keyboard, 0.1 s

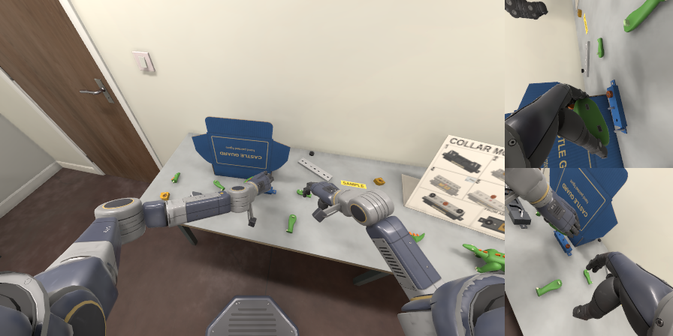R 213 564 322, -2 100 8, -30 -8 95, 78, tips 15 -1 124, 24 90 125, 6 95 125, -10 40 66, -21 39 60. L 19 639 463, -24 71 67, -94 1 -35, 96, tips 15 12 123, 20 -101 126, 4 -97 126, -12 -99 122, -28 -97 106. Base. Head 0 49. Camera 1528, 0 75 66, 100 0 0

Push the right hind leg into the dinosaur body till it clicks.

R> a4 f9 w1 q4 x22 thumb 0 4 0 index 0 -5 0 middle 0 -4 0 L> x14
